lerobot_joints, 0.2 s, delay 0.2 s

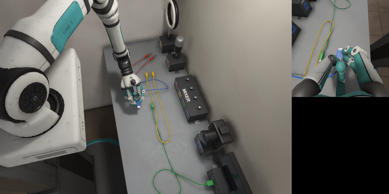R joints -55 77 94 141 -55 137, 351 194 84, 13 -73 -67, -66 44 -61, 18, tips 0 16 124, 18 -6 146, 11 9 148, 13 -17 91, -16 -7 145. Torso joints 956. Base. Camera 291 -268 936, 11 49 -87, 97 -23 0
{"j1.pos": -55.4, "j2.pos": 76.6, "j3.pos": 94.3, "j4.pos": 140.5, "j5.pos": -54.7, "j6.pos": 137.3, "grip.pos": 12, "thumb_x.pos": 0.0, "thumb_y.pos": 16.3, "thumb_z.pos": 124.4, "index_x.pos": 17.9, "index_y.pos": -6.5, "index_z.pos": 146.2, "middle_x.pos": 10.7, "middle_y.pos": 8.8, "middle_z.pos": 147.7, "ring_x.pos": 13.1, "ring_y.pos": -16.7, "ring_z.pos": 91.1, "little_x.pos": -16.0, "little_y.pos": -7.2, "little_z.pos": 144.7, "t1.pos": 955.6, "forward.pos": 0.0, "left.pos": 0.0, "turn_left.pos": 0.0}

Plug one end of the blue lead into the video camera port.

{"j1.pos": -50.2, "j2.pos": 75.3, "j3.pos": 106.2, "j4.pos": 110.9, "j5.pos": -47.8, "j6.pos": 147.9, "grip.pos": 2, "thumb_x.pos": 0.0, "thumb_y.pos": 19.4, "thumb_z.pos": 121.3, "index_x.pos": 17.8, "index_y.pos": -6.5, "index_z.pos": 146.2, "middle_x.pos": -4.4, "middle_y.pos": -0.9, "middle_z.pos": 137.8, "ring_x.pos": 12.8, "ring_y.pos": -16.8, "ring_z.pos": 93.1, "little_x.pos": -3.2, "little_y.pos": -1.3, "little_z.pos": 136.9, "t1.pos": 955.6, "forward.pos": 0.1, "left.pos": 0.0, "turn_left.pos": 0.0}
